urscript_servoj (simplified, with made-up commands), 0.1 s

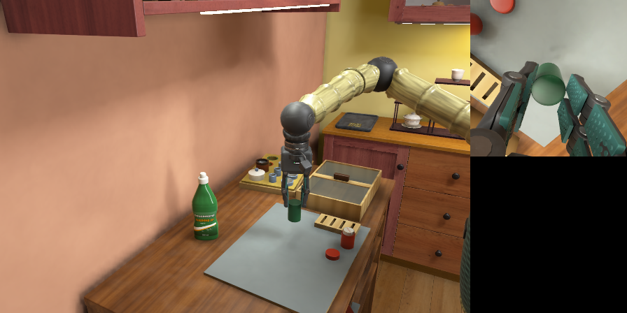R joints 109 24 81 111 107 83 -33, 613 71 894, -2 1 -100, 89 46 -1, 35. Torso joints 463. Camera 224 939 1408, 52 -77 -38, -83 -55 -2
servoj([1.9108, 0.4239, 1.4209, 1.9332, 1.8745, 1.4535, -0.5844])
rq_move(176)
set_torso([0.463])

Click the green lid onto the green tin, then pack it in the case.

servoj([1.9169, 0.4924, 1.4001, 1.9123, 1.8639, 1.4730, -0.6563])
rq_move(196)
